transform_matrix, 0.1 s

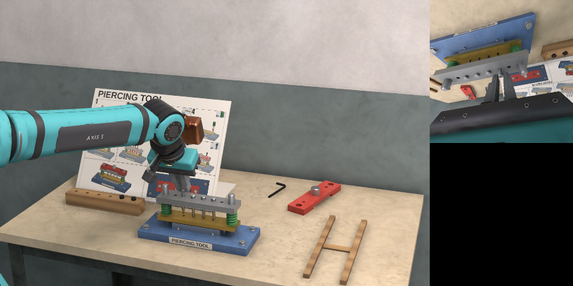R 477 -107 131, 48 3 -87, -6 100 0, 10. Camera -814 -769 776, 86 38 -35, 40 -92 -1
matrix: -0.873 -0.056 0.484 0.477 -0.049 0.998 0.027 -0.107 -0.485 0.000 -0.875 0.131; gripper: 0.010

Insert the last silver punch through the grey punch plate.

matrix: -0.873 -0.056 0.484 0.477 -0.049 0.998 0.028 -0.108 -0.485 0.000 -0.875 0.119; gripper: 0.000
